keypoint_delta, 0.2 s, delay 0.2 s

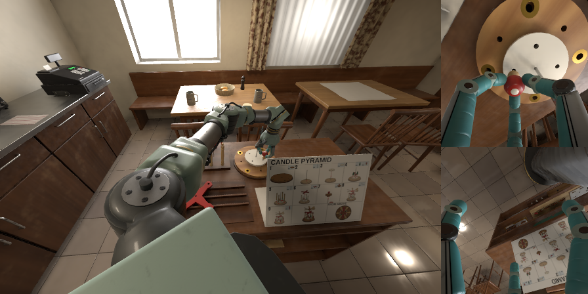R 426 280 -45, 0 100 0, -56 0 83, 142, tips 0 -82 147, 71 41 147, -71 41 147. L 245 565 586, -3 100 3, -97 -3 23, 27, tips 0 21 146, 19 -11 146, -19 -10 146. Base. Head 56 41. Camera 671, 0 66 75, 100 0 0

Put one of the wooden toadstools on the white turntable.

R500500500500500499500500499 L500510499513501499483500505t500491496i487507494m512507494 B500500500 E499500
